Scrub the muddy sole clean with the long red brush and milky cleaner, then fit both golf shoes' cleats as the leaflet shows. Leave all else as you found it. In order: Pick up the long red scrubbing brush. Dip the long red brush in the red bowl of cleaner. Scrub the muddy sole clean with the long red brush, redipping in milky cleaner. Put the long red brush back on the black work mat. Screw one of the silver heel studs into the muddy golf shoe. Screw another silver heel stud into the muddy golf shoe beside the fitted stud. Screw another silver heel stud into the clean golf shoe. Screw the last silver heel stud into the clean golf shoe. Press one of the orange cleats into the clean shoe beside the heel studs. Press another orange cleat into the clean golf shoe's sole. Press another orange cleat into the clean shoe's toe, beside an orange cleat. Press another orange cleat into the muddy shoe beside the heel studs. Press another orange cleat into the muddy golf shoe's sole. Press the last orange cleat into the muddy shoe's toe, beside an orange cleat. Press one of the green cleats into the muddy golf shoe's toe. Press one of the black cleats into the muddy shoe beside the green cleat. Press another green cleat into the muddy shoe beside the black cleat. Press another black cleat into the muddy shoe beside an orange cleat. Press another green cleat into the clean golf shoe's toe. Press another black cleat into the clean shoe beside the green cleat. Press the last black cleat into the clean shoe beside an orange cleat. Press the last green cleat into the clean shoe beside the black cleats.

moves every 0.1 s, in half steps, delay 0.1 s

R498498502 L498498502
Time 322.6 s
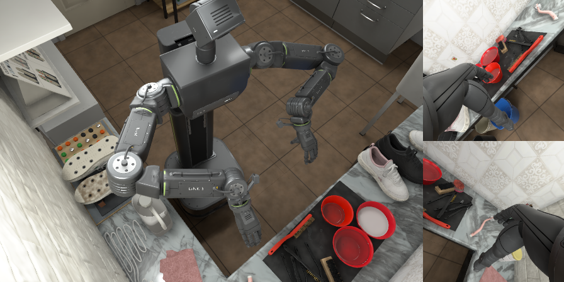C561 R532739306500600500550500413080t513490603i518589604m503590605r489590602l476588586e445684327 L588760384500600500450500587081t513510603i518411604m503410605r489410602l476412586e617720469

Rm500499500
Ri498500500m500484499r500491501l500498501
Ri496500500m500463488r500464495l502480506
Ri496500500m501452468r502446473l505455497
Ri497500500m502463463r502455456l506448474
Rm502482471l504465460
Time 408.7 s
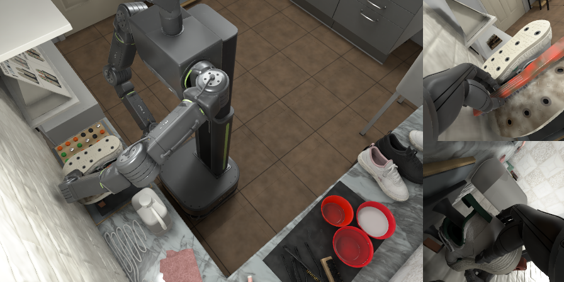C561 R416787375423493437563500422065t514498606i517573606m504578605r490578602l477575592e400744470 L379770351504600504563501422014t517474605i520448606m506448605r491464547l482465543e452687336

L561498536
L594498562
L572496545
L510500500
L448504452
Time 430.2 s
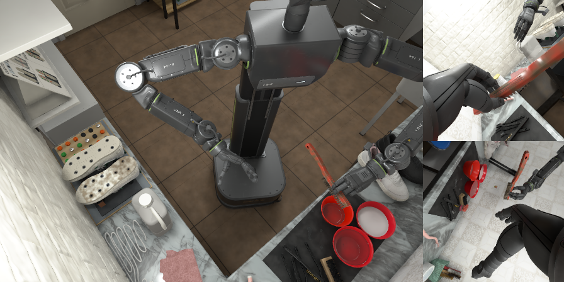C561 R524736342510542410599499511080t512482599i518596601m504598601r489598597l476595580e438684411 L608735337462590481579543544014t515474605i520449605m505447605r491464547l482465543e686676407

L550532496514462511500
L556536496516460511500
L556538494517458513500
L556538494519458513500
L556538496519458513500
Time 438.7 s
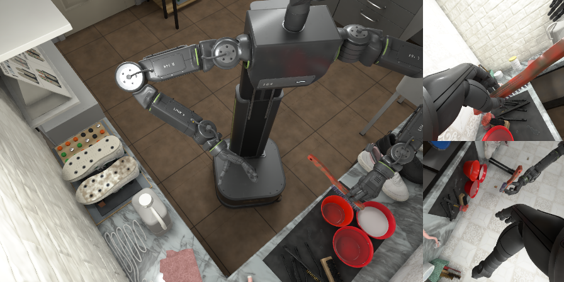C561 R524736343510542410599499511080t512482599i518596601m504598601r489598597l476595580e438684411 L618741335459589480559542569014t515474605i520449605m505447605r491464547l482465543e688679413

L446460510484540489500
L446460510484540489500
L452464508484536489500
L460470508486530491500
L474480505492520494500
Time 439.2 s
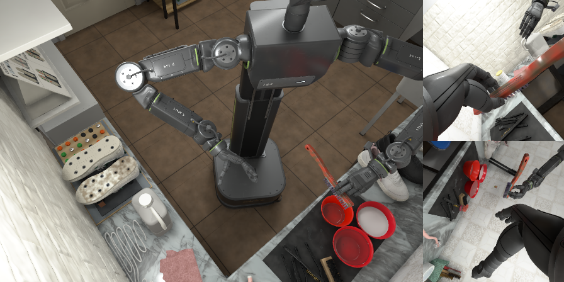C561 R524736343510542410599499511080t512482599i518596601m504598601r489598597l476595580e438684411 L607734337462590481579543545014t515474605i520449605m505447605r491464547l482465543e686675407

hold
hold
hold
hold
B500499498
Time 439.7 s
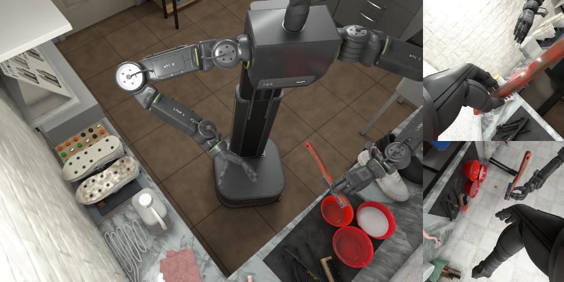C561 R524736343510542410599499511080t512482599i518596601m504598601r489598597l476595580e438684411 L606733337462591481581542540014t515474605i520449605m505447605r491464547l482465543e685674406

B502495491
B504490481
B506485470
B508480461
B510474451
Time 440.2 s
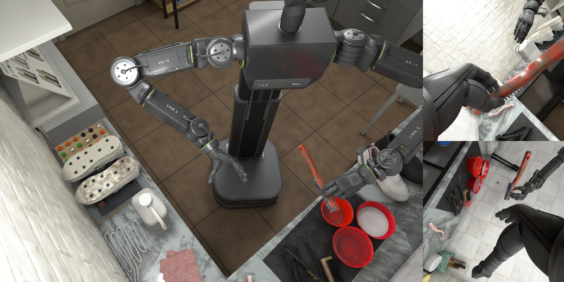C561 R510736343503542409600500503080t512482599i518596601m504598601r489598597l476595580e429684418 L591733331460590484584543534014t515474605i520449605m505447605r491464547l482465543e675674393

B511470443
B511466436
B512463430
B513460424
B514459420
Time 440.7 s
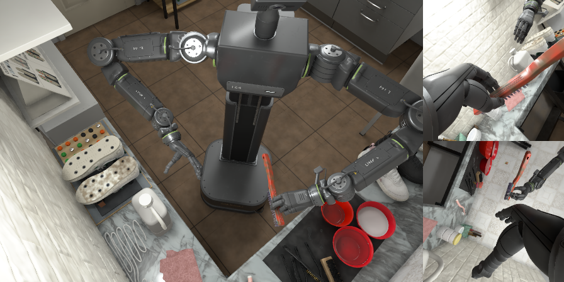C561 R468736352481542411598500479080t512482599i518596601m504598601r489598597l476595580e407684444 L544733320458590494590543513014t515474605i520449605m505447605r491464547l482465543e640674361

B514457418
B515456417
B515456417
B514457419
B513459422
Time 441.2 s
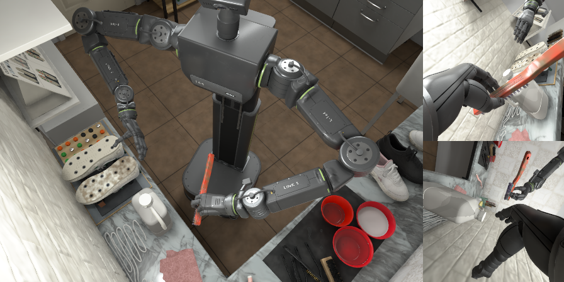C561 R419737376456543421587499451080t512482599i518596601m504598601r489598597l476595580e389684482 L482733323458591507589542486014t515474605i520449605m505447605r491464547l482465543e587674333

B513461426
B512464431
B511468438
B510472445
B509476454
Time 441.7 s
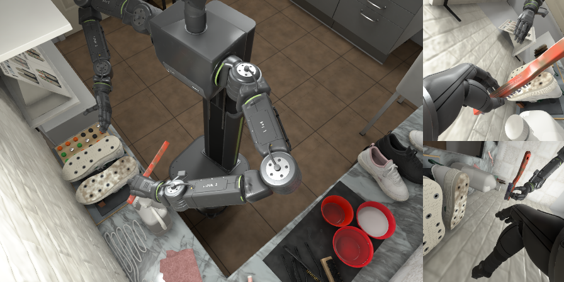C561 R387737406438542434573499431080t512482599i518596601m504598601r489598597l476595580e383684516 L435733340461591517583542464014t515474605i520449605m505447605r491464547l482465543e540674324

B507481463
B505486473
B503491484
B502496494
hold
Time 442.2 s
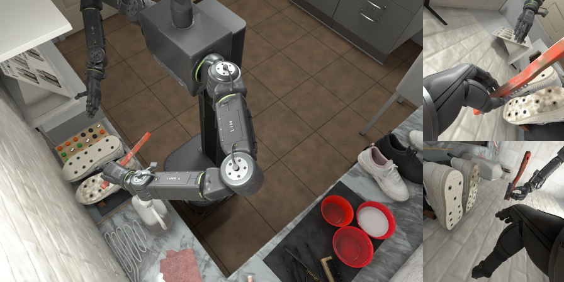C561 R377736418433542439567499425080t512482599i518596601m504598601r489598597l476595580e383684528 L420733348463591520580542457014t515474605i520449605m505447605r491464547l482465543e522674323

hold
hold
hold
Lt501475490i497512496
hold
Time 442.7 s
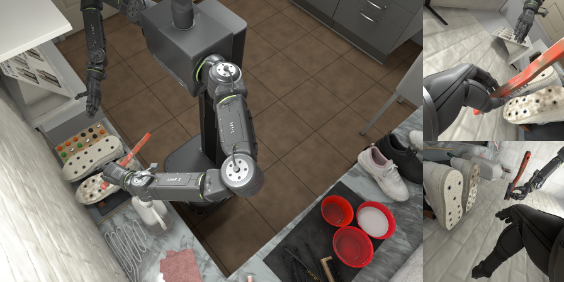C561 R377736418433542440567499425080t512482599i518596601m504598601r489598597l476595580e383684528 L420733348463591520580542457014t515474605i520449605m505447605r491464547l482465543e522674323

hold
hold
R528512493496500504500
R554526486492502510500
R585542477489502514500
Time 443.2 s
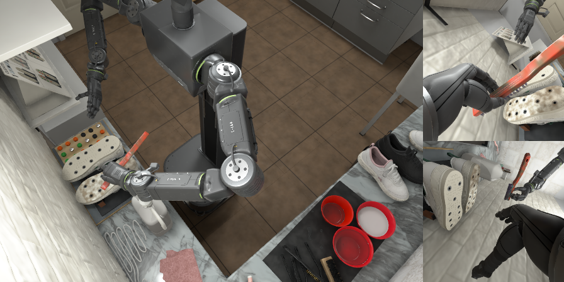C561 R381738417432540439566500425080t512482599i518596601m504598601r489598597l476595580e382686526 L420733348463591520580542457014t515474605i518448605m505448605r491464547l482465543e522674323

R605548470485502519500
R617554468483502521500
R621554467483504521500
R621558465483504521500
R617560466483502521500e543630426
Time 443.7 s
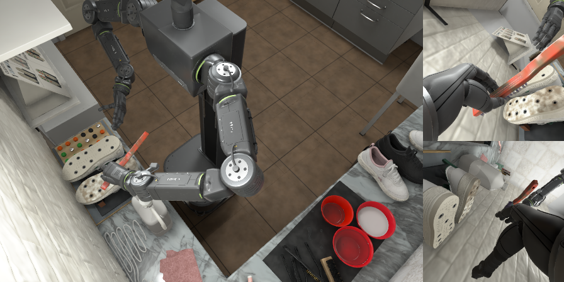C561 R403749410426522437565500424080t512482599i518596601m504598601r489598597l476595580e384711514 L420733348463591520580542457014t515474605i518448605m505448605r491464547l482465543e522674323

R611570462483502521500e555622424
R600578458483502519500 L500500504
R588590453487500517500 L491510520496506494500
R574598451489500514500 L482522541491512486500
R562606450490498512500 L468536563487518476500
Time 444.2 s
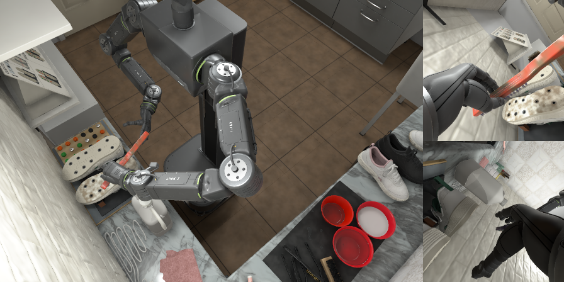C561 R424766400423504437563500423080t512482599i518596601m504598601r489598597l476595580e397735498 L419735350466592520580540455014t515474605i518448605m505448605r491464547l482465543e518673323

R550610448490500512500e565562417 L461546578485522471500t500475490i500512496
R536606443490498510500 L457550586483526469500
R520596435492500510500 L457552590481526467500
R485564431 L457552590479526467500
R455532432 L459554588479524469500
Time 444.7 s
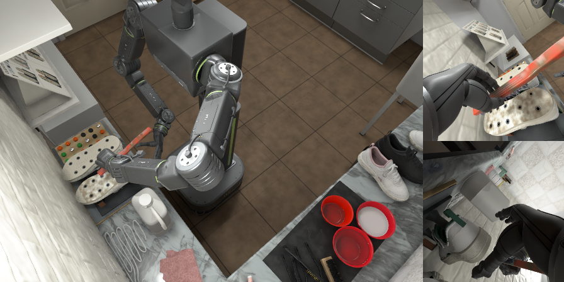C561 R430786387423493437563500423080t512482599i518596601m504598601r489598597l476595580e410745480 L411746367490599512576515437014t514474605i519448605m505447605r491464547l482465543e488662327

R436508438 L465564573483520475500
R434498446 L474576555487516480500
R446496458 L485582533
R463494469 L497578516
R481496483500498500500 L502560506
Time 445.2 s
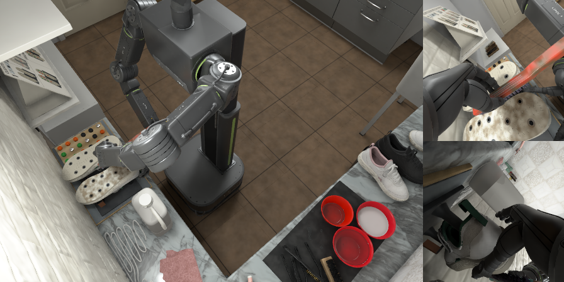C561 R418787376423493437563500423080t512482599i518596601m504598601r489598597l476595580e406744473 L406762377505600504570499429014t514474605i519448605m505447605r491464547l482465543e468666337

L504542502
L502522502
hold
hold
Rt500503502i500494503m500496502r500498502l500498501
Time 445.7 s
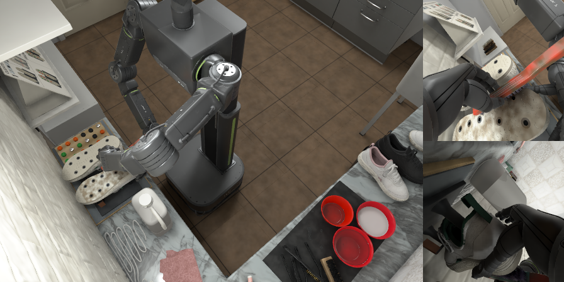C561 R417787375423493436564500423080t512482599i518596601m504598601r489598597l476595580e406743473 L406767377504600504570500429014t514474605i519448605m505447605r491464547l482465543e467671337

Rt500508504i500485504m500491504r500492505l500493505
Rt500511505i500483504m500487504r500488504l500491506
Rt500511504i500488501m500488502r500487503l500490506
Rt500510502i500493499m500490501r500488501l500492505
Rt500508501i500499499m499489500r500489500
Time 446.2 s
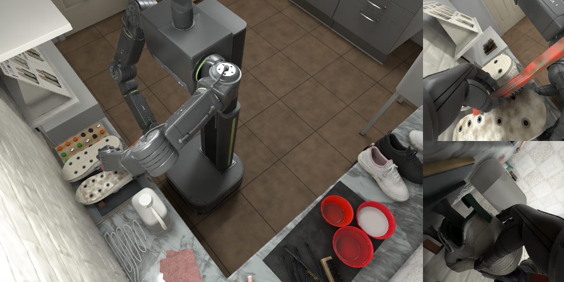C561 R417787375423493436564500423073t512494604i518577606m504583605r489584602l476584588e406743473 L406767377504600504570500429014t514474605i519448605m505447605r491464547l482465543e467671337

Rt500497499i500496500m499494500r500495500l500497502 Lt499476490i498513495m500511495
Rt500492498i500499500m500499500r500499500l501495502
Rt500516502i500494500m500499500r500498500l501492503
Rt501532501i500488500m500494500r500496500
Rt502543498i500482499m500491500r500495500l500497501
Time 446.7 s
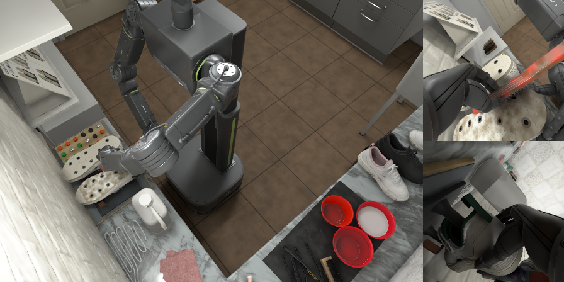C561 R417787375423493436564500423066t513497605i518574605m503579605r489579602l477576591e406743473 L406767377504600504570500429014t513474605i519448605m506447605r491464547l482465543e467671337

Ri499481499m500489500r500493500l500497501
Ri499480498m500489499
Rt500536496
Rr501493500
Rt499537496
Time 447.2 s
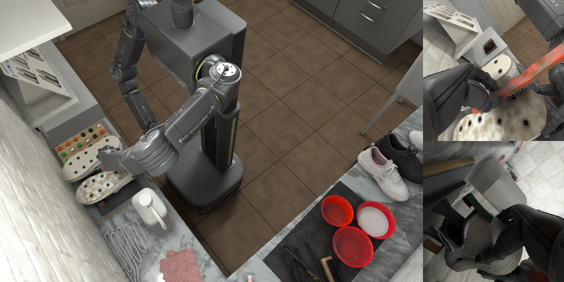C561 R417787375423493436564500423064t514498605i517573606m503577605r489578602l477575592e406743473 L406767377504600504570500429014t513474605i519448605m506447605r491464547l482465543e467671337

Lt502476490i499512496
hold
hold
L483502487
L453506462
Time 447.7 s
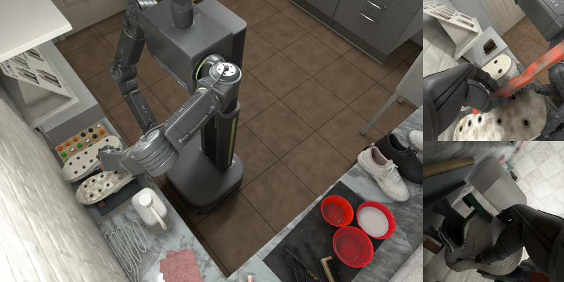C561 R417787375423493436564500423064t514498605i517573606m503577605r489578602l477575592e406743473 L406767377504600504570500429014t514474605i519448606m506447605r491464547l482465543e467671337

Rt498537496i500481498r501493501l501499500 L459506468
L506504506
L560498550
L595496576
Rt497537496m501490499r501494500l501498501 L568496555
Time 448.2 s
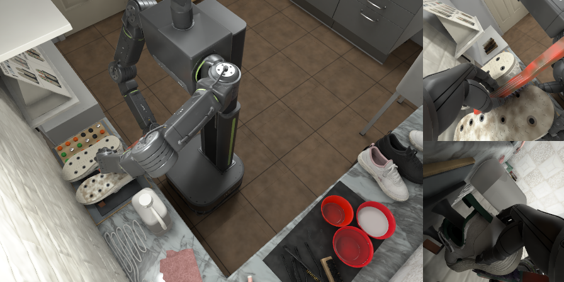C561 R417787375423493436564500423064t513498605i518573606m503577605r489578602l477575591e406743473 L408768379504600504570500429014t514474605i519448606m506447605r491464547l482465543e466670337

L506502504500502498500
L444508454
L409510425
L436508444
L498502496
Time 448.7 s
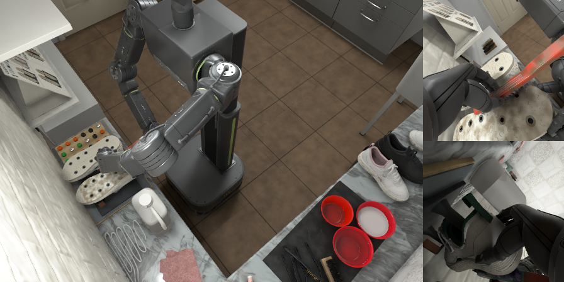C561 R417787375423493436564500423064t513498605i518573606m504577605r490578602l477575592e406743473 L401769374505600504569499428014t515474605i519448606m506447605r491464547l482465543e465675338

L558498546
L593494575
L570496555
L508502506
L446506456
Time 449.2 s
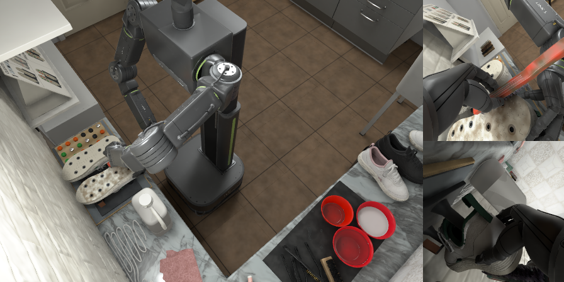C561 R417787375423493436564500423064t514498605i518573606m504577605r490578602l477575592e406743473 L411768382504600503570499428014t514474605i519448606m506447605r491464547l482465543e466668338

L411510425
Rt495537496l501499500 L436508444
L498502496
L558498546
L595494574
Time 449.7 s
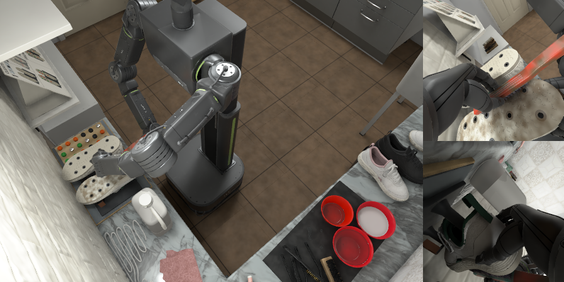C561 R417787375423493436564500423064t513497604i518573605m504577605r490577602l478575591e406743473 L404769376505600504570499428014t514474604i519448606m506447605r491464547l482465543e466673337

hold
L510500504
L448508454
L413510423
L440508444
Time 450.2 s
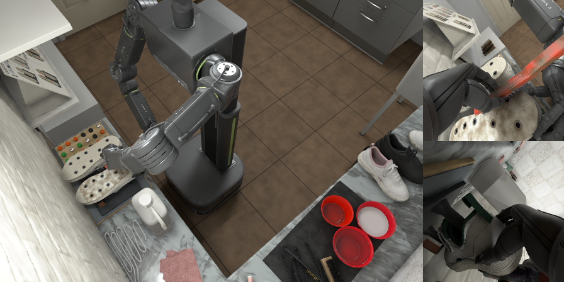C561 R417787375423493436564500423064t513497604i518572605m504577605r490577602l478575591e406743473 L405768376505600504569499428014t515474604i519448606m506447605r491464547l482465543e466673337

L502502496
L562498546
L597494574
L572496553
Rt495537496i500482498l499499501 L510502504
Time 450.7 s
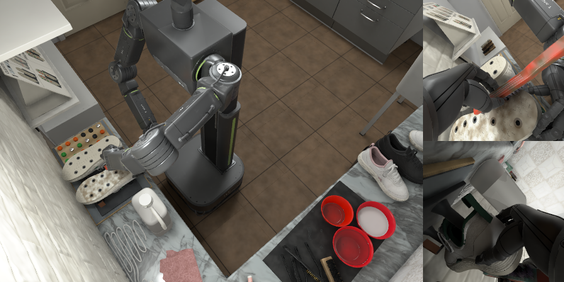C561 R417787375423493436564500423064t513497604i518572605m504577605r490577602l478575591e406743473 L413768381504600503570500428014t514474604i519448606m506447605r491464547l482465543e467668337

L448508454t502476491i498513495
L413510423
L438508442
L502504494
L562498546
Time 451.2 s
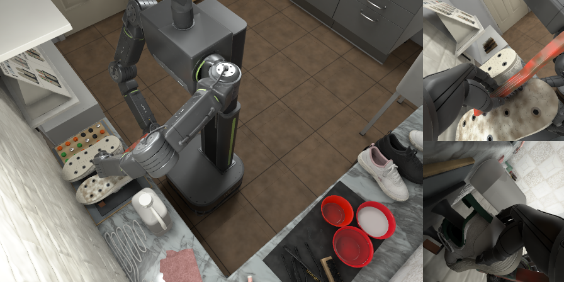C561 R417787375423493436564500423064t513497604i518573605m504577605r490578602l477575592e406743473 L403769373505600504569499428013t515474605i518448605m506447605r491464547l482465543e466674337

L597494574
L572496555
L510502504
L448508454
L413510425
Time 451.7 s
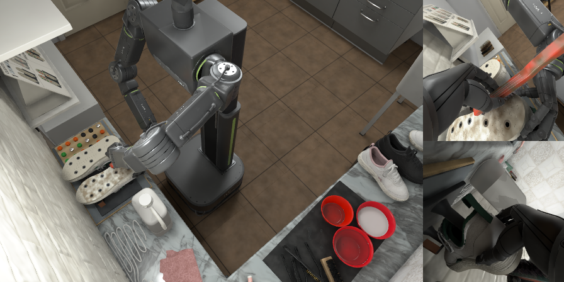C561 R417787375423493436564500423064t513498604i518573605m504577605r490578602l477575591e406743473 L411768378505600503569499428013t515474605i518448605m506448605r491464547l482465543e467669336

L440508444
L502502496
L562498546
L595494574
L572496553
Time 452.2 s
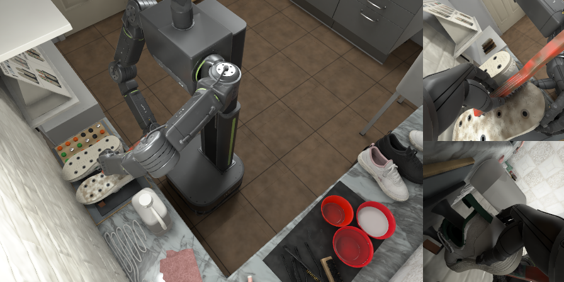C561 R417787375423493436564500423064t513497604i518572605m504577605r490578602l477575591e406743473 L411768378504600503570499428013t515474605i518448605m506448605r491464547l482465543e468669336

L510502502
L448508452
L413510423
L438508444t499476490i500512496m499510496
L502502496
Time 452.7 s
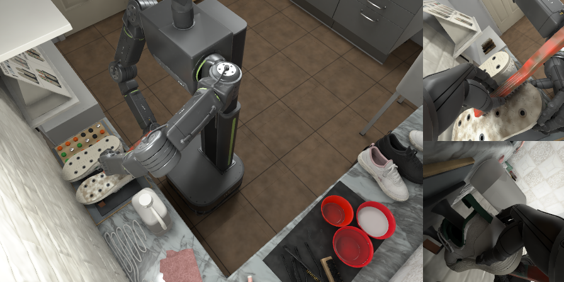C561 R417787375423493436564500423064t512497604i518572605m504577605r490578602l477575591e406743473 L405769372505600504569499428013t516474605i519448605m506448605r491464547l482465543e467673336

L560498546
L595494574
L570496553
L508502504
L448506454
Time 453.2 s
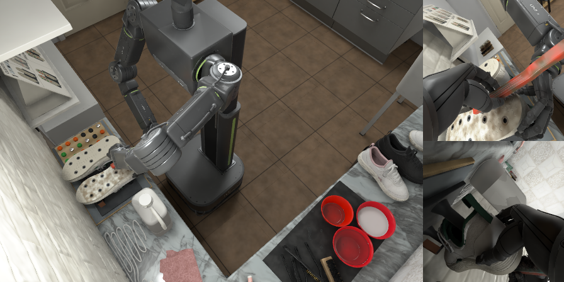C561 R417787375423493436564500423064t513497604i518572605m504577605r490578602l477575591e406743473 L415768380504600503570499428014t514474605i520448605m506447605r491464547l482465543e469667336

L413510425
L438508444
L500502494
L560498544
L595494574
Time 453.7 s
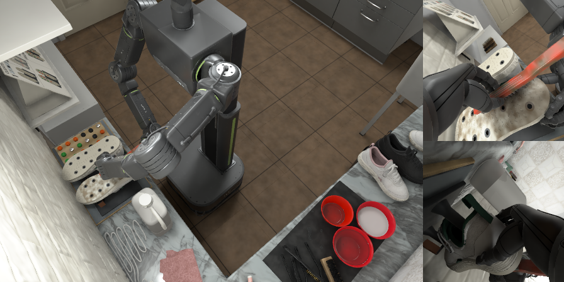C561 R417787375423493436564500423064t512497604i518572605m504577605r490578602l477575591e406743473 L408768373505600504570499428014t514474605i520448605m506447605r491464547l482465543e469671335

Rm500491500l501498501 L572496555
L510502504
L448506452
L413510423t502476491m499512495
L438508444
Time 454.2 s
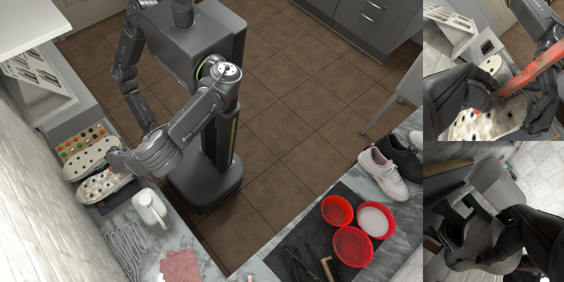C561 R417787375423493436564500423064t513497604i518572605m504577605r490578602l478576591e406743473 L409768373505600504570499428014t514474605i520448605m506447605r491464547l482465543e469671335

L500504496
L543500530
L545498532
hold
Rt497537496l499499500
